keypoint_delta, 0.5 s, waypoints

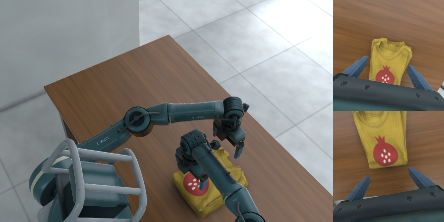R 126 1150 656, 6 100 4, 63 0 -78, 104. L 257 1141 778, 6 100 4, 58 -1 -81, 104. Base. Camera 2132, 3 78 63, 100 -4 0

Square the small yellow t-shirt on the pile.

R500494492496500502504499497 L488492508505499498496500503 B500500500
